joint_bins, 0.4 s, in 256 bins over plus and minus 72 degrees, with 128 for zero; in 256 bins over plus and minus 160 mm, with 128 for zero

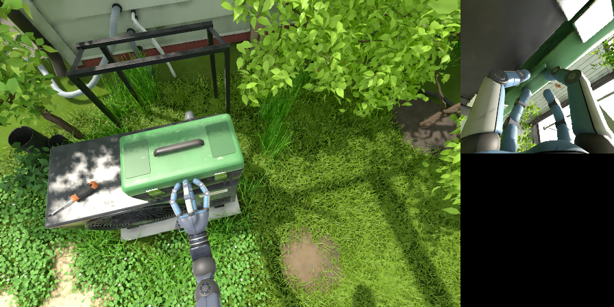R joints -24 -10 67 -1 42 0, 388 172 705, 90 40 15, -14 -6 99, 39, tips 0 -28 147, 27 0 147, 0 27 147, -27 0 147. Torso joints 254. Base. Camera 255 9 1397, 36 6 -93, 17 -99 0

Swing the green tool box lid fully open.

127 120 174 129 81 128 66 128 127 128 128 128 128 128 128 128 128 128 128 128 128 128 128
